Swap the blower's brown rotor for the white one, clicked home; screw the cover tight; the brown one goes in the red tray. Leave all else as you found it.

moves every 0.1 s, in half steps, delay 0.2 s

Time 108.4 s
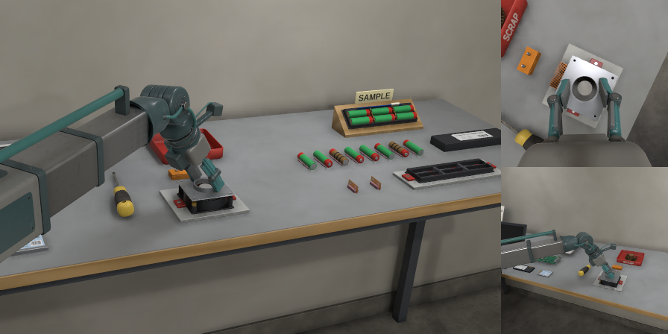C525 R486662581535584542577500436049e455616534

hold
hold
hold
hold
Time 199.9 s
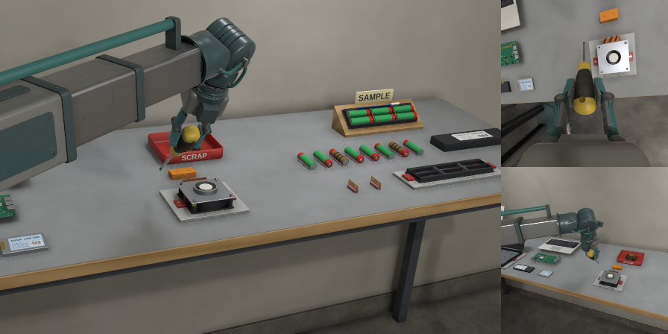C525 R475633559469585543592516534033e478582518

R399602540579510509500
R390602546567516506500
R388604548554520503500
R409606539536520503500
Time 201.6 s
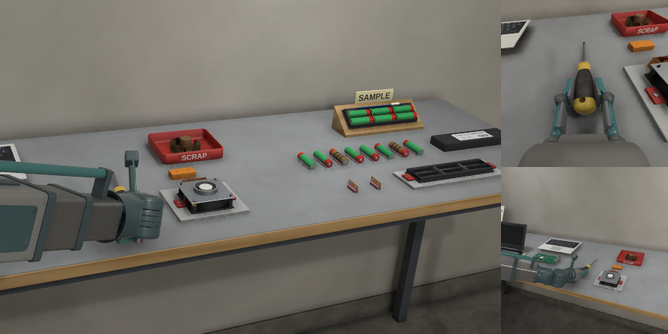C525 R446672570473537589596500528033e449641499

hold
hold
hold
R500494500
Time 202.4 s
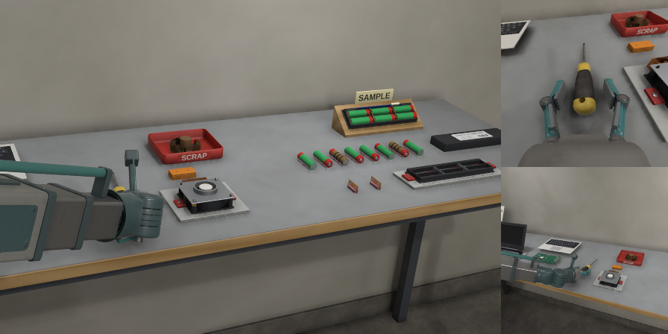C525 R446671570474537589596500528065e449641499

R506396476481494497500
R510390458467492492500
R515398445453492487500
R518414440449496484500
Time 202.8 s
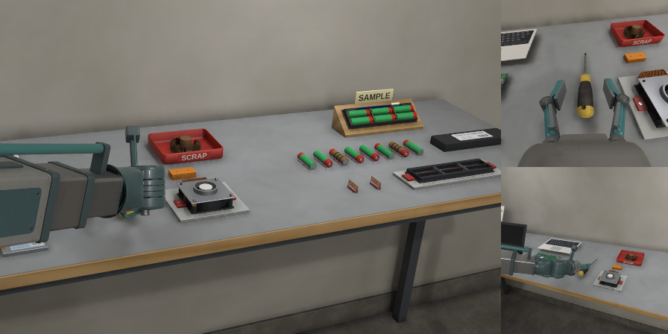C525 R446658568472542586595501531065e450630499

R521430443448502482500
R519446452457508484500
R514462466468510485500
R509476479479508491500
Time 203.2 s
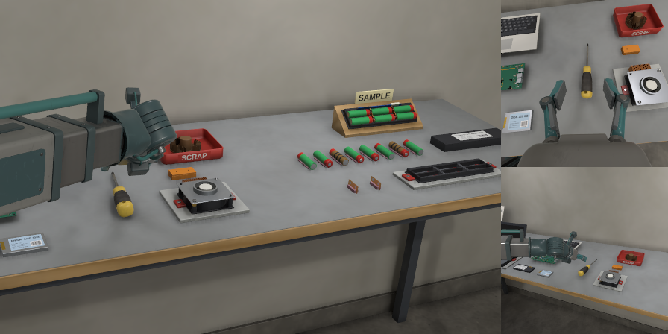C525 R449645560474565572595501533065e451607498

R505488488
hold
hold
R500498500
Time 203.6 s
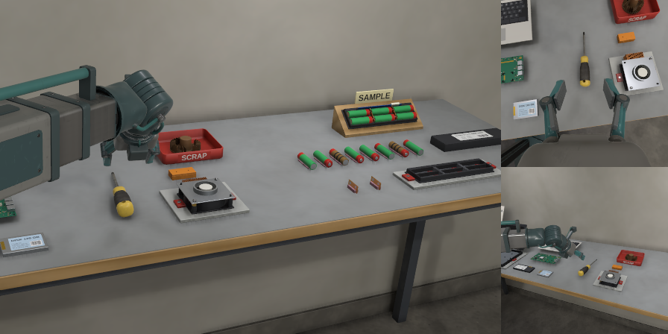C525 R450641556480574565596500529065e449598498

hold
hold
hold
hold
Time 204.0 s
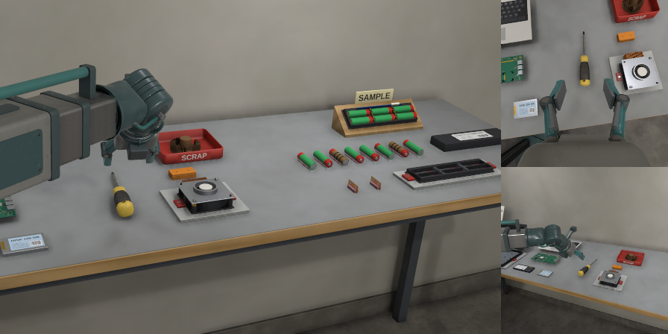C525 R450641556481574564596500529065e449597498

hold
hold
hold
hold
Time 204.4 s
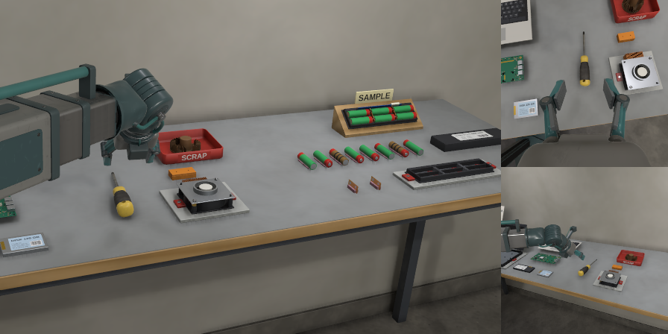C525 R450641556481574564596500529065e448597498

done
